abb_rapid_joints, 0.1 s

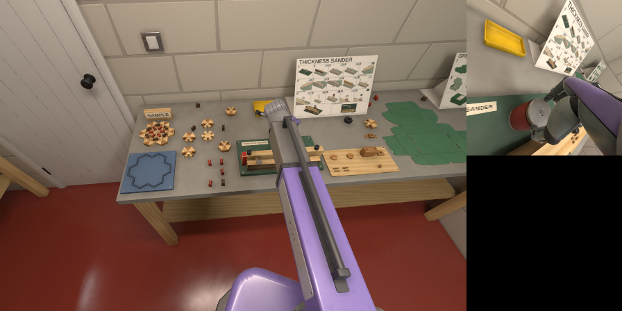R joints -23 86 153 -33 -67 49, 728 199 114, -6 -14 -99, 94 -35 -1, 29, tips 15 13 122, 15 80 123, 7 33 70, -8 28 64, -17 31 57. Torso joints 696. Base. Camera 27 197 828, 57 20 -80, 33 -94 0
MoveAbsJ [-23.3,86.5,153.2,-32.7,-66.8,48.9], vmax, fine, tool0;
g_MoveTo 28.6;
Set_thumb [15.4,12.6,122.2];
Set_index [15.5,79.7,123.2];
Set_middle [6.9,32.7,69.9];
Set_ring [-7.7,28.3,64.0];
Set_little [-17.1,30.6,56.6];
Set_torso [695.8];
Set_base [0.0,0.0,0.0];

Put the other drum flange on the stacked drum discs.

MoveAbsJ [-23.2,86.1,153.9,-32.8,-66.4,49.1], vmax, fine, tool0;
g_MoveTo 13.4;
Set_thumb [17.0,34.9,117.8];
Set_index [17.3,57.9,121.1];
Set_middle [6.9,33.0,69.4];
Set_ring [-7.9,28.4,62.4];
Set_little [-16.4,31.1,58.0];
Set_base [-0.1,-0.2,0.0];
